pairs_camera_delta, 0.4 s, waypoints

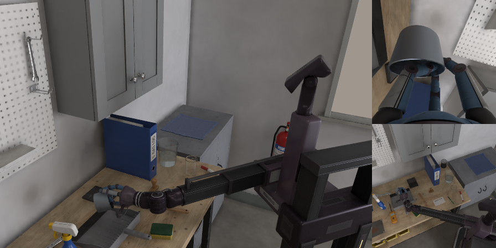R -344 292 1401, -94 -8 33, 4 -99 -15, 5, tips 0 1 142, 12 11 150, -11 10 150. Camera 1063, 5 -90 -43

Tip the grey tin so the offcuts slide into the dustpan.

position x=-2 y=+44 z=+21 rotation rx=+0.0 ry=+0.1 rz=-0.1 grip=-5 thumb thumb_x=+0 thumb_y=+13 thumb_z=-10 index index_x=-9 index_y=-12 index_z=-6 middle middle_x=+9 middle_y=-12 middle_z=-6
